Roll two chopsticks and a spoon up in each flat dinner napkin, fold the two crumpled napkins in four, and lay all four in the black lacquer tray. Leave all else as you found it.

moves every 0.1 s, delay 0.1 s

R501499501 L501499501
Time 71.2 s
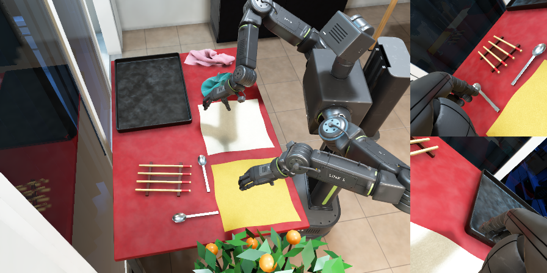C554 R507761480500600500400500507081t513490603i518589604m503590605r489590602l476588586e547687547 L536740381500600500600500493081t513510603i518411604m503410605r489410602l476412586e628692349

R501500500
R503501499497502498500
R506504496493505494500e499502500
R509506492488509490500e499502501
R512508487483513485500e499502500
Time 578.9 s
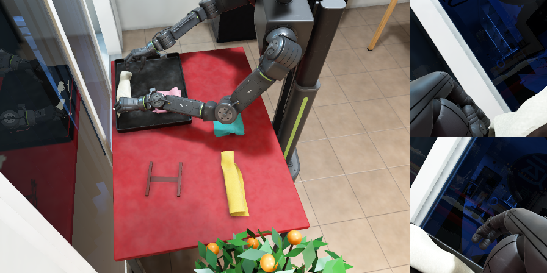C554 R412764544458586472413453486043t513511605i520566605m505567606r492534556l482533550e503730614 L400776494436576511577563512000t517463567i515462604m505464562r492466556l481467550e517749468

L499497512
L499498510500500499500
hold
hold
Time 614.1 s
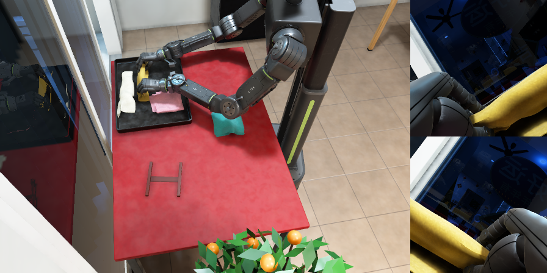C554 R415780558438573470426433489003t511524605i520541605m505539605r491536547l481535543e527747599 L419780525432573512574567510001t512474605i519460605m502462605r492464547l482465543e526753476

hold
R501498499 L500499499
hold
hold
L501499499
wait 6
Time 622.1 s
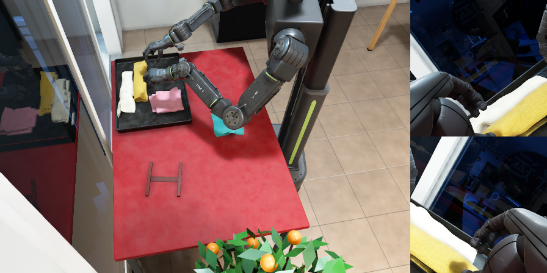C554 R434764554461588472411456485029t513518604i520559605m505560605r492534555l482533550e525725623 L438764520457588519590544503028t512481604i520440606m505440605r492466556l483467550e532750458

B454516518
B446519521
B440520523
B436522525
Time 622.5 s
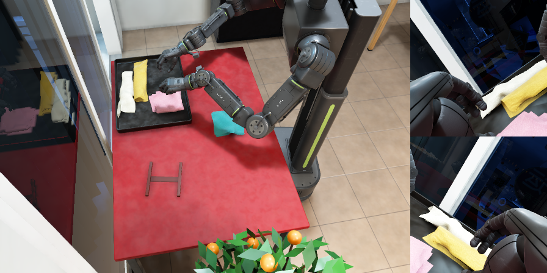C554 R454764536463588470412456480029t513518604i520559605m505560605r492534555l482533550e540725611 L461764503456588517590544508028t512481604i520440606m505440605r492466556l483467550e556750446

B433522526
B433523526
B435522525
B438521524
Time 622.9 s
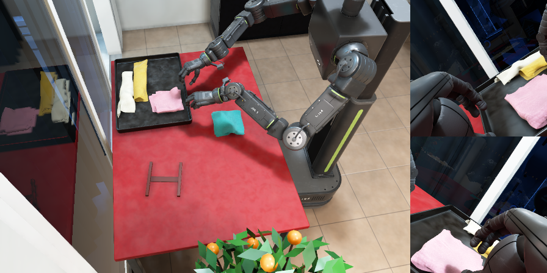C554 R481763515465588468414456474029t513518604i520559605m505560605r492534555l482533550e561725596 L490764483454588514589544514028t512481604i520440606m505440605r492466556l483467550e589750433

B443519522
B450517519
B459514516
B469511512
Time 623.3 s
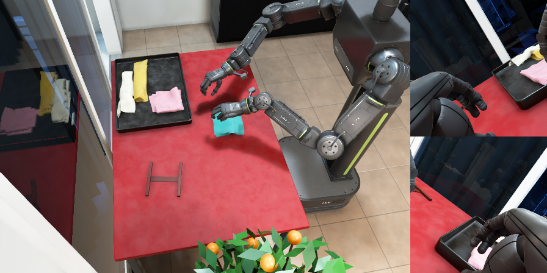C554 R503763501467588466416456469029t513518604i520559605m505560605r492534555l482533550e578725586 L514764469453588511588544519028t512481604i520440606m505440605r492466556l483467550e615750425

B480507508
hold
hold
hold
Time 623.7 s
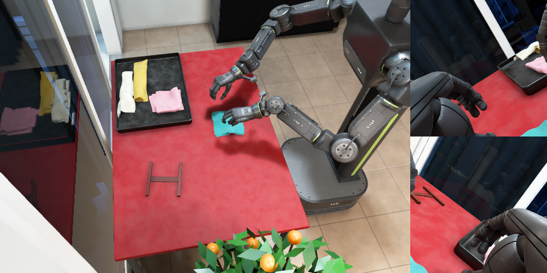C554 R508763498467588465416456468029t513518604i520559605m505560605r492534555l482533550e582725584 L519764466453588511587544521028t512481604i520440606m505440605r492466556l483467550e621750424

hold
hold
hold
hold
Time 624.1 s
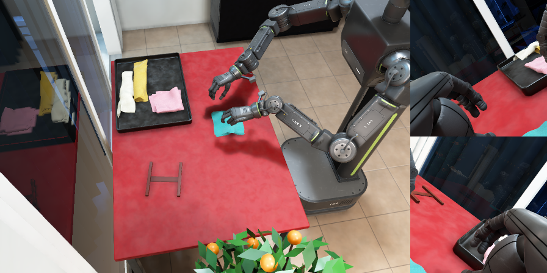C554 R508763498467588465416456468029t513518604i520559605m505560605r492534555l482533550e582725584 L519764466453588510587544521028t512481604i520440606m505440605r492466556l483467550e621750424

hold
hold
hold
hold
R507500499501500499500t500495500i500506500m500506500 L504500501500503499500t500505500i500495500m500495500
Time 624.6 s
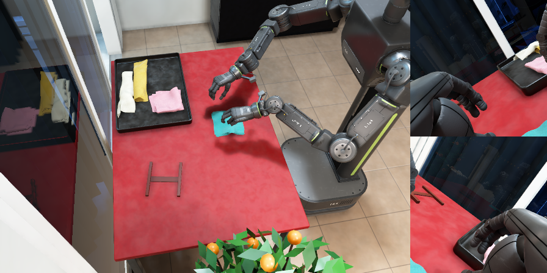C554 R508763498467588465416456468029t513518604i520559605m505560605r492534555l482533550e582725584 L519764466453588510587544521028t512481604i520440606m505440605r492466556l483467550e621750424

R513501497502500498500t500494500i500507500m500507500 L507501503500506497500t500507500i500493500m500493500
R521503495503500496500 L511502505500510495500
R526504494504501495500t500497500 L515504506499513494500
R530507493504501494500 L519507507499515492500
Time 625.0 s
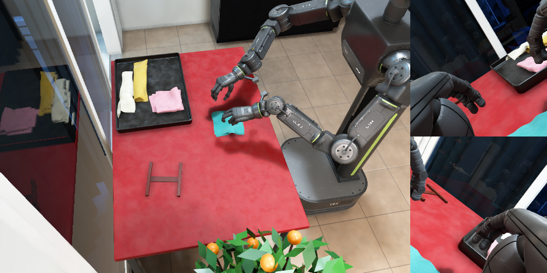C554 R514764497471590468415460467041t512513604i520566605m505566605r492534555l482533550e583725585 L522765467459590514591540512041t512487604i520433606m505434605r492466556l483467550e622749420

R532509493505500493500 L522510507499516491500
R532512494505500492500 L523513507499512489500
R530514496505500491500 L522515505499508489500
R526516497504500491500e499500498 L519516503499504490500
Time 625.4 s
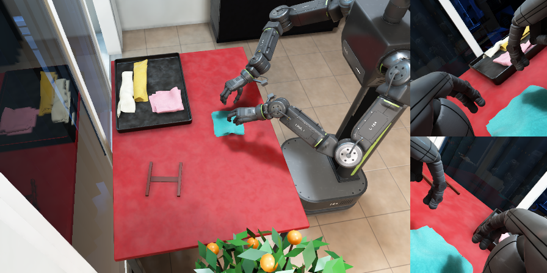C554 R524768495479594473411470465042t512512604i520566605m505567605r492534555l482533550e584727585 L530769470472594518596529497042t512488604i520433606m505433605r492466556l483467550e623746414

R521516498503500491500 L517516502500502491500
R516515499503500493500 L513514501500501493500
R512514500502500494500 L511513500500500494500
R508512501502500496500 L508510499500500496500
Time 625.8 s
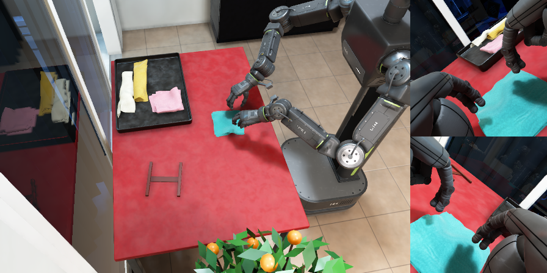C554 R531774494487596476409479464042t512512604i520566605m505567605r492534555l482533550e584727584 L535775470481596518598520495042t512488604i520433606m505433605r492466556l483467550e625747414

R506509501501500497500 L506507499500500497500
R503505500501500498500 L503504500
hold
R501500500
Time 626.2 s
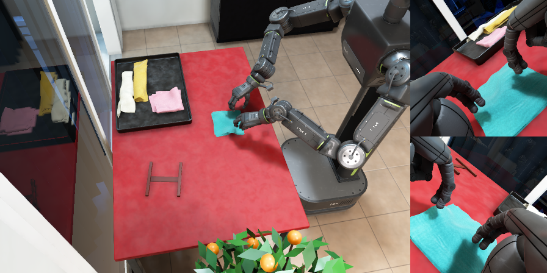C554 R532777494490597478408483464042t512512604i520566605m505567605r492534555l482533550e584728583 L536777470484597518598517495042t512488604i520433606m505433605r492466556l483467550e625747414

R501499500 L501499500
hold
R501500500t500503500i500497500m500497500 L501500500t500497500i500503500m500503500
R503503498501499497500t500505500i500498500m500498500l501500499 L500504501500501497500t501496500i500502500m500502500l500500499
R504507497502497494500t500502500m500498500l501500500 L498508502500503493500t501491499i500504499m500504499r500500498l500500498
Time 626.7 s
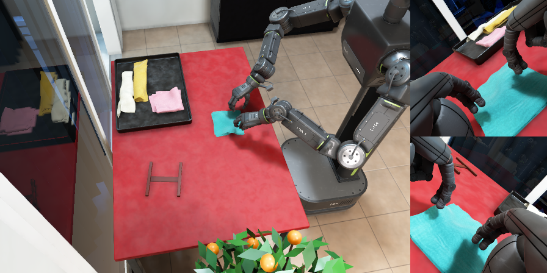C554 R532777494491597478408483464038t512514604i520564605m505565605r492534555l482533550e584728583 L536777470484597518598517495038t513485604i520435606m505435605r492466556l482467550e625747414

R504511496503497493500t500503500i500499500m500498500 L497511502499503492500t500499500i500501500m500501500r499500500l500500499
R503513497503497494500t500499500m500499500 L497513502499502494500i500501500l500500501
R502515498 L498514501500501497500r500500501l500500501
R501514499t500499500 L499513500
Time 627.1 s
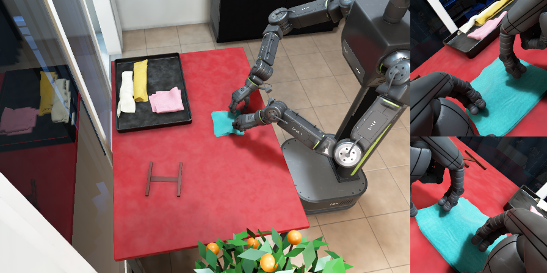C554 R533782493499598481409491460036t512515604i520564605m505563605r492534555l482533550e582727581 L535782471493598518599509492035t513484604i520436605m505436605r491466556l482467550e622746415

R500512500 L500511500t500501500
R500509500 L500509500
hold
R500502500
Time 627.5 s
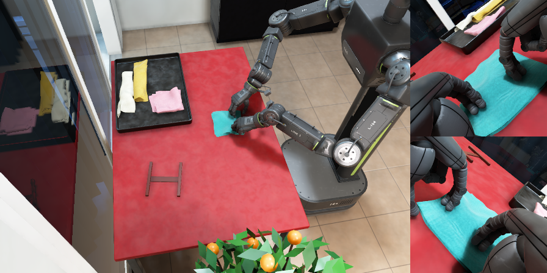C554 R533785493499598481409491460036t512515604i520563605m505563605r492534555l482533550e583729580 L535785471493598518599509492036t513485604i520437605m505436605r492466556l482467550e622747416

hold
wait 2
R500500500499500502500t500503500i500498500m500497500 L500499500500500502500t500498500i500503500m500503500
R500500500498500505500t500505500i500495500m500495500 L500499500500500505500t500495500i500505500m500505500
R499500500497500506500m500495500 L499499500500500506500i500505500m500505500
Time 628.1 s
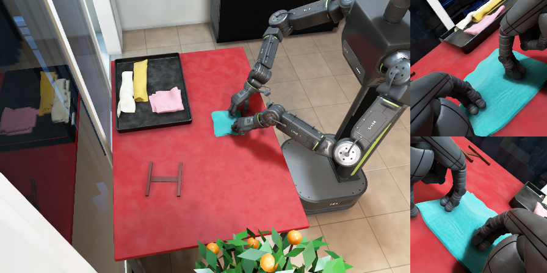C554 R533785493498598481409491460035t513515604i520562605m505562605r492534555l482533550e583729580 L535785471492598518599510492033t513484604i520438605m505438605r492466556l482467550e623747416

R499501499497500506500t500504500i500495500m500495500 L498500500500500505500t500496500i500505500m500505500
R498501499498500505500t500504500i500496500m500495500 L497499500500500505500t500497500i500505500m500505500
R497501499498500504500t500504500i500496500m500495500 L497500500500500505500t500497500i500505500m500505500
R497501499498500504500t500504500i500496500m500495500 L497500500501500505500t500497500i500505500m500505500
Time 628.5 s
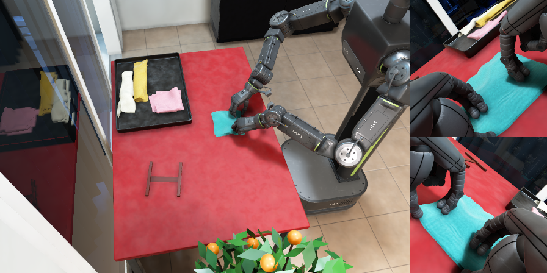C554 R532785492492597478410484461024t513520604i520556605m505555605r492534555l482533550e585731580 L534785471485597518598516492022t513479604i520445605m505444605r492466556l482467550e624748416

R497501499498500504500t500504500i500496500m500495500 L497500500501500504500t500496500i500505500m500505500
R498501499498501504500t500504500i500495500m500495500 L497500501501500504500t500496500i500505500m500505500
R497501499498501504500t499504500i500495500m500495500 L497500501500500503500t500496500i500505500m500505500
R497501499t499504500i500495500m500495500 L498500501500500503500t500496500i500506500m500505500
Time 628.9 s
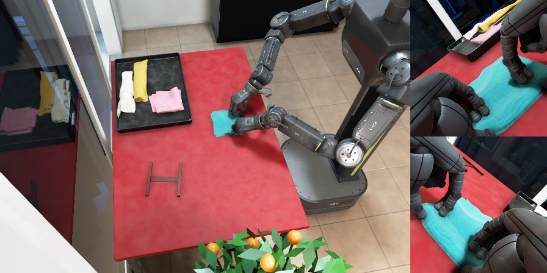C554 R531785492488596476410479461013t513524604i520551605m505549605r492534555l482533550e586732580 L532785471481596519597521492012t513475604i520451606m505450605r492466556l482467550e625749417

R498501499t499504500i500495500m500494500 L498500500t500496500i500506500m500505500
R499501499500500502500t500504500i500495500m500494500 L499500500500500502500t499495500i500506500m500506500
Rt500505500i500495500m500494500 Lt499494500i500507499m500506500e498498499
Rt499506499i500494499m500494499 Lt500493499m500507499
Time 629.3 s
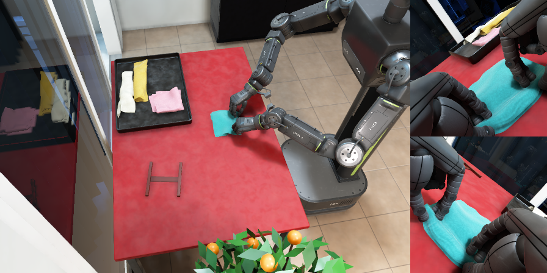C554 R530785492486596475411477462005t513527605i520545606m506544606r492534555l482533550e586733580 L531785471478596519597524492005t513473605i520456606m506455606r492466556l482467550e625749417

Rt499507500i500494499 Lt500495499i499504499m500503499
Rt499505500m499497499 Lt501490497i498504498m499505497r500500499l500500499
Rt499509497i498497499m499494497l500500499 Lt501486495i498506497m499506496r500500497l500500498
Rt500515495i497494498m499491496r500500498l500500498 Lt502484495i498507498m499507497
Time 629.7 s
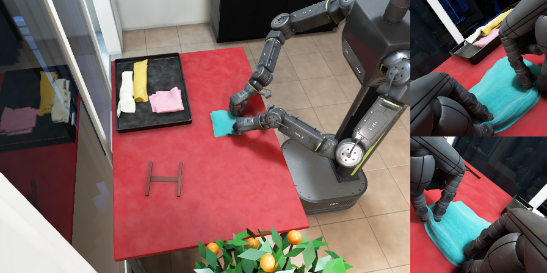C554 R530785491485596475411476462001t514528606i521542605m506542607r492534555l482533550e586733580 L531785471478596519597524492000t512471605i520461605m505459605r492466555l482467550e625748416

Rt500518494i497492497m499490495 Lt502485495l501500498
Rr500500498l501500498 Lm499505497r500500498l501499498
R501502501500500500500r500500498l501500498 Lr500500498
Rr500500498 Lr500500498l500500498
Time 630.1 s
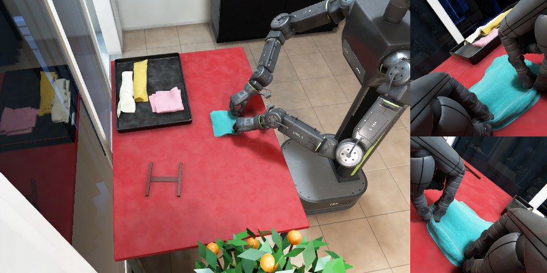C554 R530785491485596475411476462000t514529606i521541605m507540606r492534552l483533547e586733580 L531785471478596519597524492000t512469604i521460605m505459605r492466551l483466546e625748416

R501500501r500500498l500500498 L500498500m500506497r500500498l500500498
R501497501r500500498l500500498 L500495500r500500498
R500494501r500500498e496494502 L499492500r500500498l500500498
R499491501r500500498l500500498 L499489500r500499498l500499498
R499489501r500500498 L500488499
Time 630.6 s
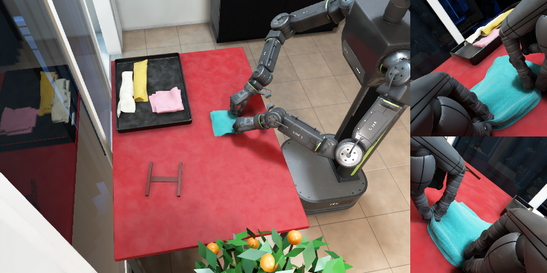C554 R529784491485596475411476462000t514530605i521541605m507539606r492534550l482533545e585732580 L531784471478596519597524492000t512469604i521460605m506459605r492466549l482466544e624748416

R499488501r500501498l500501499 L500488499
R500489500l500501499 L500489499r500499499
R500490500 L499490499
R500493500r500501499l500501499 L499493499
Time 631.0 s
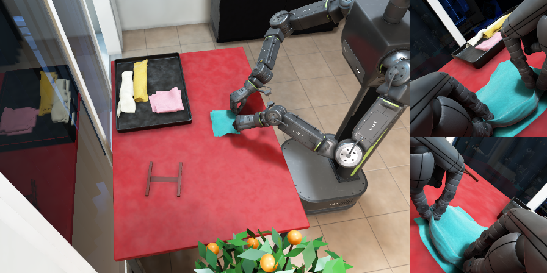C554 R529780492485596475411476462000t514530605i521541605m507539606r492535548l482534544e584730581 L531780471478596519597524492000t512469604i521460605m506459605r492465548l482465543e624747415

L500496500r499499499
hold
Rr499501499l500501500
hold
L501499500
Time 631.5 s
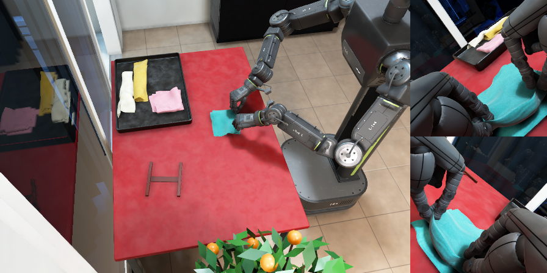C554 R529779492485596475411476462000t514530605i521541605m507539606r491536547l481535543e584730581 L530779470478596519597524492000t512469604i521460605m506459605r491464547l482465543e623747415

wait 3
R500500501
hold
hold
R501499500
hold
hold
R501501500 L499501501500500499500
R500503501500500499500 L498503501500500497500
R500504501 L496506502500500495500
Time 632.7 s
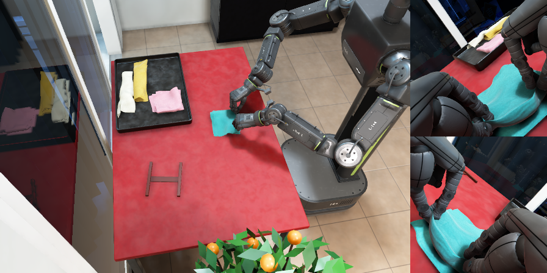C554 R529779492485596475411476462000t514530605i521541605m507539606r491536547l481535543e584730581 L530779471479596519597523492000t512469604i521460605m506459605r491464547l482465543e623747416

R500504501501500498500 L495507503500500494500
R500504500 L494506503499500494500
R500504500 L495505503499500494500
R500503500500500499500 L496504502499500495500
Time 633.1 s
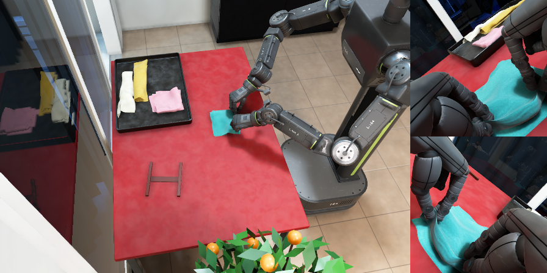C554 R528781492487596476410478462000t513530605i520540605m506539606r491536547l481535543e584730580 L528782471485597519598516492000t512469604i521460605m506459605r491464547l482465543e619746418

R500502501 L497504501
R500501500 L499502501500500498500
hold
R501500500
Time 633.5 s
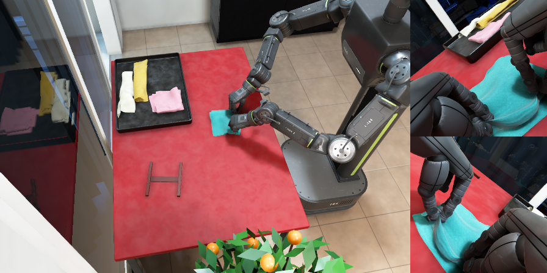C554 R528782492488596476410479462000t513530605i520540605m506539605r491536547l481535543e584730580 L527783472489598518599512492000t512469604i521460605m506459605r491464547l482465543e617745419

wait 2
Lt501488496i497505498m498504497r500500501
Lt501497499i500496501m499495500l501501502
Lt500508500i501485502m500485501r500501504l501502506
Lt500513500i500482501m500483500r500502507l500501504
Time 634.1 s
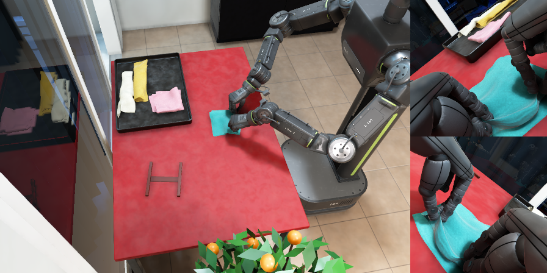C554 R528782492488596476410479462000t513530605i520540605m506539605r491536547l481535543e584730580 L527783472490598518599512492000t513468604i521458605m505457605r491464548l482466544e617745419

Lt500514500i500484500m500485500
Lt500508500i498491499m500492500r500501504l500500501
Lt500503500i499496499m500497500l501501502
hold
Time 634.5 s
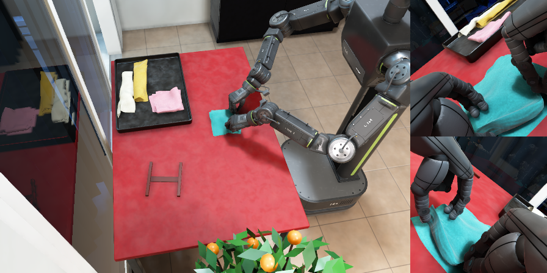C554 R528782492488596476410479462000t513531605i519536603m506539605r491536547l481535543e584730580 L527783472490598518599512492030t513482604i520440606m505440605r491467555l482467548e617745419

hold
hold
Ll500499501
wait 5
L501502500
L501504500
L501505500
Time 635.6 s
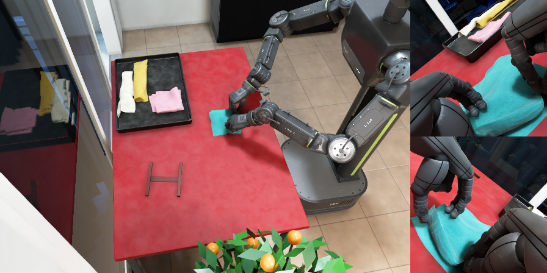C554 R528782492488596476410479462000t513531605i519536603m506539605r491536547l481535543e584730580 L527783472489598518599512492030t512482604i520439605m505440605r491467555l482467550e617745419

L501505500
L502504500
L502504500
hold
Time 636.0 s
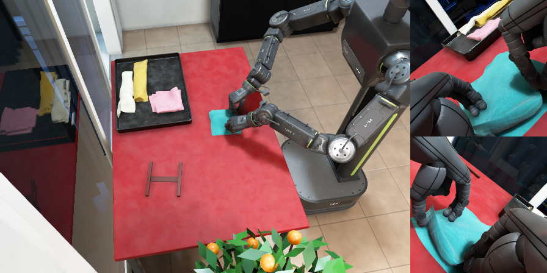C554 R528782492488596476410479462000t513531605i519536603m506539605r491536547l481535543e584730580 L527785472489598518599512492030t512482604i520439605m505440605r491467555l482467550e618746419

L501501500
hold
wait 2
L499501500500500499500t500496500i500504500m500505500
L498501500500500498500
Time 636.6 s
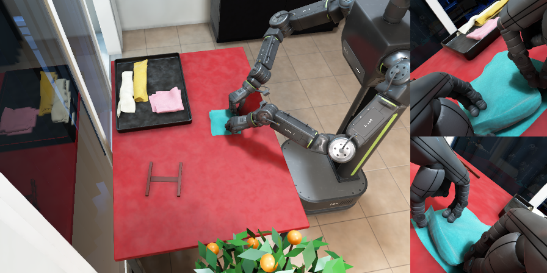C554 R528782492488596476410479462000t513531605i519536603m506539605r491536547l481535543e584730580 L527785472490598518599512492028t513481604i520440605m505441605r491467555l482467550e618745420

L496501500i500504500m500505500
L496501501t500496500i500504500m500505500
L496501501500500499500i500504500m500505500
L496501500t500496500i500505500m500505500
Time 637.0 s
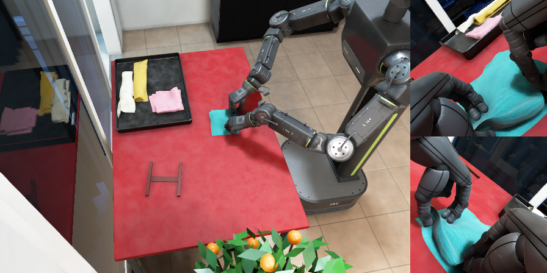C554 R528782492488596476410479462000t513531605i519536603m506539605r491536547l481535543e584730580 L526785472492598518599510492019t513477604i520445605m506447605r491467555l482467550e616745420

L497501500500500500500t500496500i500505500m500505500
L497501500500500501500t500496500i500505500m500505500
L497501500t499495500i500505500m500505500
L497501500500500501500t499495500i500505500m500505500
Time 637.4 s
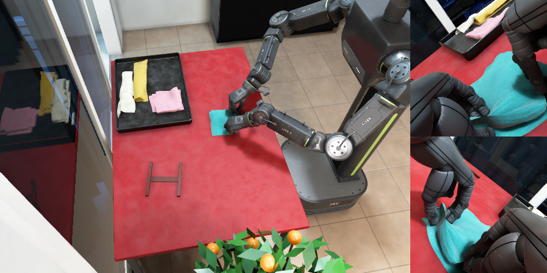C554 R528782492488596476410479462000t513531605i519536603m506539605r491536547l481535543e584730580 L524785472491598518599510492010t513474605i520451605m506453605r491467555l482467550e615744421

L498501500500500502500t499494500i500505500m500505500
L498501500t500494500i500506500m500505500
Li500506499m500505500
Lt500497499i499507498m499506500
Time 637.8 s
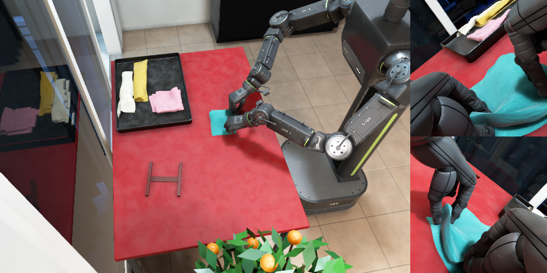C554 R528782492488596476410479462000t513531605i519536603m506539605r491536547l481535543e584730580 L523785472489598518599512492005t513474606i521456606m506456606r491467555l482467550e615744421

Lt500490497i498505498m499503498
Lt501481494i497507497m499506496r500499498l500500498
Lt502473490i496510496m499509494r500500497
Lt502472489i497511495m499511494l501500498
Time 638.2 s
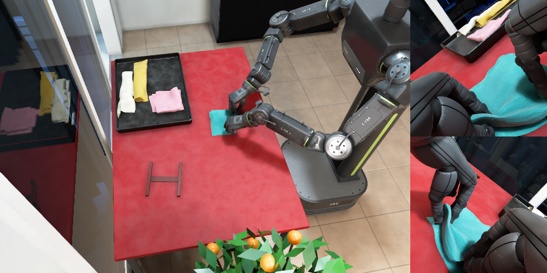C554 R528782492488596476410479462000t513531605i519536603m506539605r491536547l481535543e584730580 L523785472489598518599512492002t513472605i520457606m506457605r491466554l482467549e615744422

Li497512495r500500498l501500498
Lr500500498
Lr500500498l500500498
Li495510495r500500498l500500498
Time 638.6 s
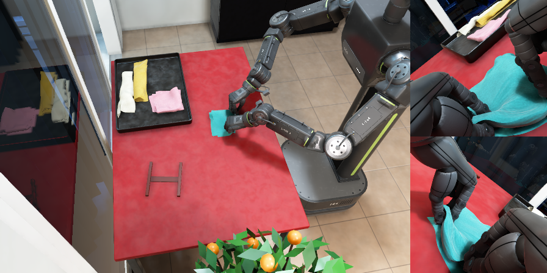C554 R528782492488596476410479462000t513531605i519536603m506539605r491536547l481535543e584730580 L523785472489598519599512492001t513472606i522458605m502459605r492467551l482467546e615744422

Lr500500498
R500499500 L502500500r500500498l500499498
R500497500501500499500 L502498499r500499498
R499495500 L503495498l500499498
R499493500501500499500 L503491498500500501500r500499499
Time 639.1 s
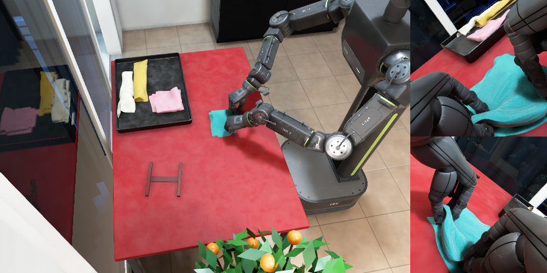C554 R528782492488596476410479462000t513531605i519536603m506539605r491536547l481535543e583730580 L523785472490598518599512492001t513472605i521457605m502459605r492466548l482466544e615744421

R498493501501500499500 L504489498i495512495r500499499l500499499
R498493501 L504488499
R498493501501500499500 L504490499500500501500r500499499
R499494500 L503491499
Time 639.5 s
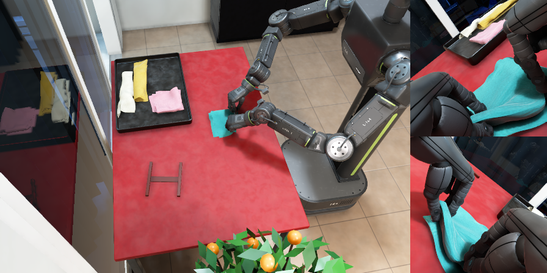C554 R527779492489597477410481461000t513531605i519536603m506539605r491536547l481535543e582728580 L524781472489598518599513492001t512471605i518456606m502459605r492465547l482465543e616744420

R500495500500500499500 L502493498r500499499
R500496500500500499500 L502494499
L502495499
hold
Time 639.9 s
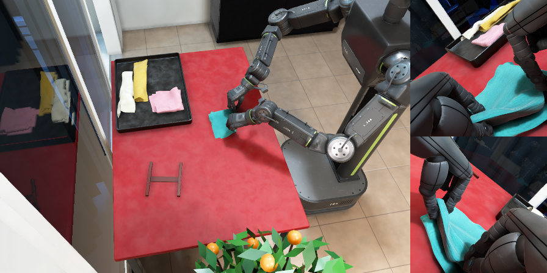C554 R527778492491597477409482461000t513531605i519536603m506539606r491536547l481535543e582727580 L525779471488598518599514492001t512470605i517456606m502459605r492464547l482465543e616744419

hold
hold
R497495500 L498495500
R492490499500500499500 L495490499500499500500
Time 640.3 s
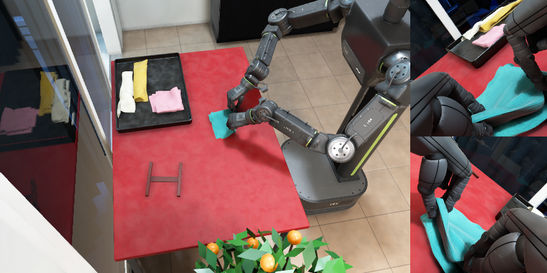C554 R526778492491597477409482461000t513531605i519536603m506539606r491536547l481535543e582727580 L525779471488598518599514492001t512470605i517456606m502459605r492464547l482465543e616744419

R487483499501501499500 L491483498
R485479498e488484493 L489478497500498500500
R484476498501501499500 L489475497e487488499
R485475498500501499500 L490474497500499501500e487487498
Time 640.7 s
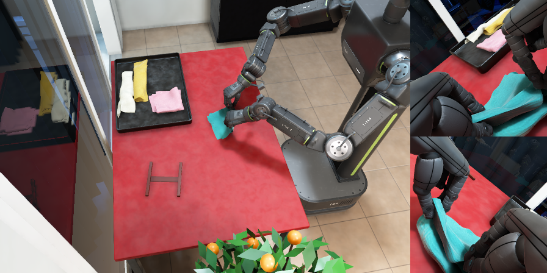C554 R521771492492597478409484462000t513531605i519536603m506539606r491536547l481535543e578722578 L521772470488598518599513493001t512470605i517456606m502459605r492464547l482465543e612741419

R486473498500501500500 L491473497500499502500
R487473498500501501500 L491473498
R488472497499501502500 L492472498500499502500
R489472498 L492473498500499503500
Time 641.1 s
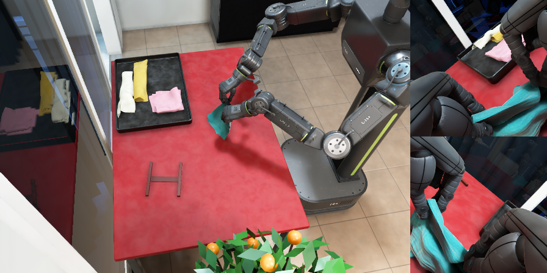C554 R516762491491597478408484463000t514531605i519536603m506539606r491536547l481535543e576717577 L518763470486597518599515494000t512470605i517456606m502459605r492464547l482465543e609737418

R490472498499501502500 L493474498500499503500
R492473499499501502500 L494475499500499503500
R493476499 L496478499500500503500
R495480499499500502500 L497481499500500503500
